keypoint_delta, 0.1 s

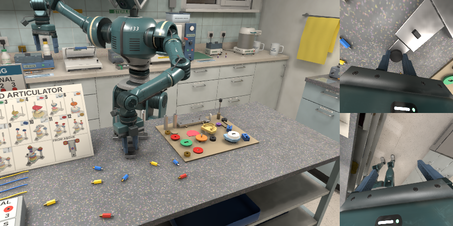R -612 259 1262, 0 100 0, -92 0 40, 110. L -142 560 842, 2 100 0, 80 -1 61, 32. Base. Camera 600, 1 43 90, 100 -3 0

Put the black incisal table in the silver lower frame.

R500500500 L500503502475500481526500520 B500500500
